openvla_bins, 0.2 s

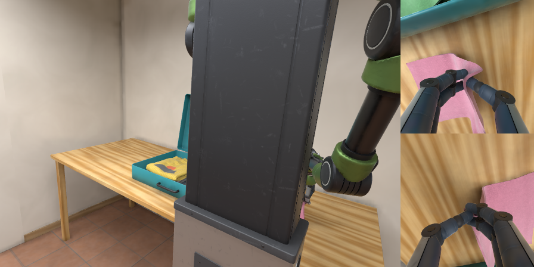R 504 314 1070, -4 97 25, -75 13 -65, 0, tips 0 1 139, 12 5 145, -12 1 143. L 323 274 1191, -4 97 25, 83 -11 55, 0, tips 0 4 142, 12 -7 145, -12 -8 145. Base. Camera 636, 6 -97 -23

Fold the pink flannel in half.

135 136 141 133 128 126 0 128 128 128 128 128 128 128 128 128 135 137 142 132 127 125 0 128 128 128 128 128 128 128 128 128 128 128 128
